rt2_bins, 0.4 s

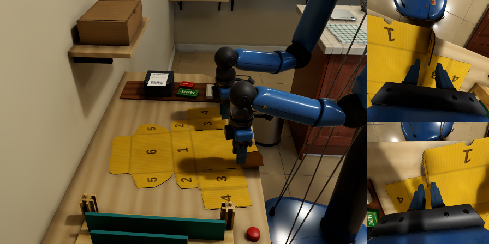R 466 -97 66, -5 2 -100, 6 100 2, 18. L 479 139 66, -5 -1 -100, 6 100 -2, 40. Base. Camera 771 907 755, -12 -81 -57, -99 15 0

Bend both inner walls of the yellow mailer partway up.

0 155 69 126 134 122 126 103 161 183 126 122 123 128 93 128 128 128
